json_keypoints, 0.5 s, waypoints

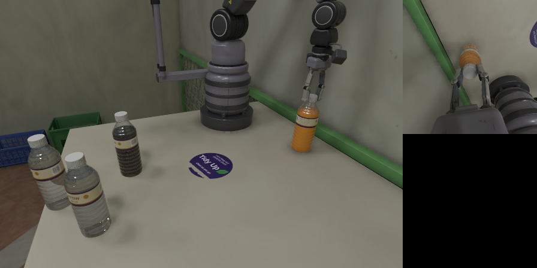R 279 137 923, 0 0 -100, 0 -100 0, 29. Camera 796 -336 1142, -85 25 -47, 29 96 -2
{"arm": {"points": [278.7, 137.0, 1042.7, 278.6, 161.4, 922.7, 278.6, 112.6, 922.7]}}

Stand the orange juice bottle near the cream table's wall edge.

{"arm": {"points": [278.7, 136.9, 1040.7, 278.7, 177.6, 920.7, 278.7, 96.3, 920.7]}}
